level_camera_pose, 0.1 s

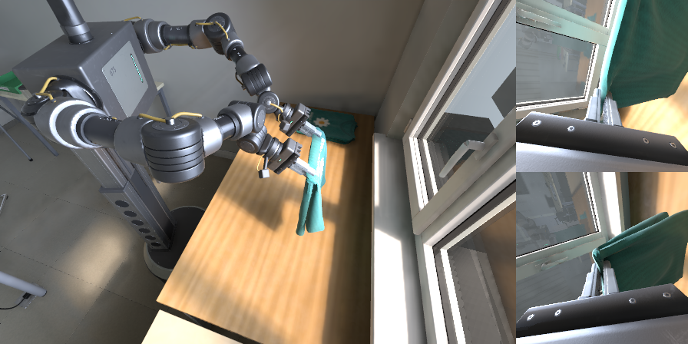R 139 538 469, 82 52 -23, -50 85 14, 8. L 189 537 646, 82 52 -22, -50 85 14, 7. Base. Camera 963, -3 75 66, 100 3 0
R535634367582552477450585514008 L547634412582552478450585514007 B500500500

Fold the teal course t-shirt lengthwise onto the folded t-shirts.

R536634367584547473455588514008 L549635411584547473455588514005
